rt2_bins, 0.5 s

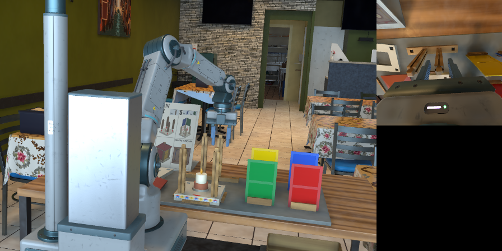R 610 -161 159, 1 0 -100, 1 -100 0, 44. Base. Camera -994 -339 504, 97 18 -17, 20 -98 5

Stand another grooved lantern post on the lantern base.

0 128 128 127 128 128 128 226 128 128 128
